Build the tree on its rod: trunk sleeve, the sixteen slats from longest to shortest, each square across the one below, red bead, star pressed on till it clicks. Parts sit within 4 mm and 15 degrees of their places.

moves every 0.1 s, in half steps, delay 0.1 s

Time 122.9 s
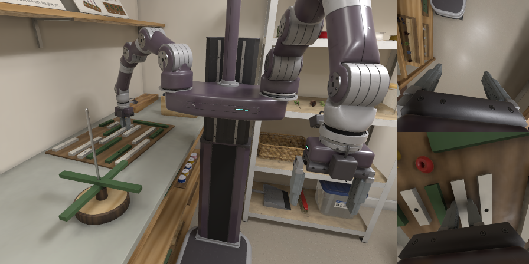C523 R397628557501600500595499469023e428519524 L561573338500600499598500479094e566468388

R502494500
R502476500
R502454496
R504432474
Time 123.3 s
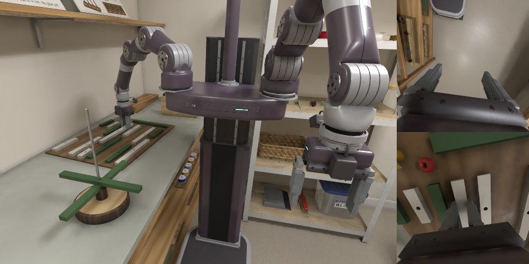C523 R397626558501600500595499469023e428517524 L561573338500600499598500479094e566468388

R508418447
R511422423500498500500
R512434407
R511440397
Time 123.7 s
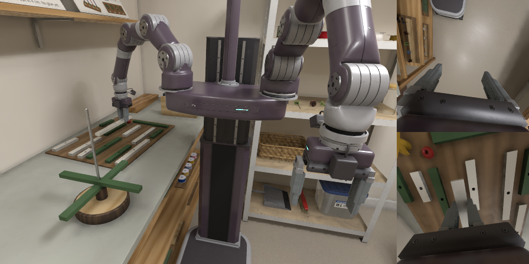C523 R399611546500600501595500469023e429499518 L561573338500600499598500479094e566468388

R511440397
R513442398496498498500
R513442398
R513442396498498500500
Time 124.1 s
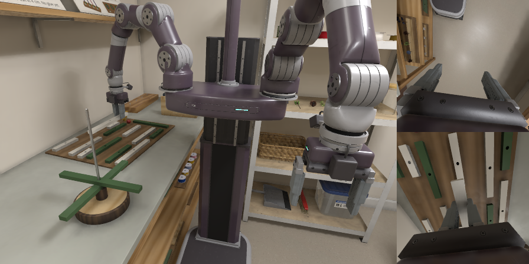C523 R401599525500600501595500470023e430483505 L561573338500600499598500479094e566468388

R513440396498498500500
R513440396
R513442396
R513442396498498498500
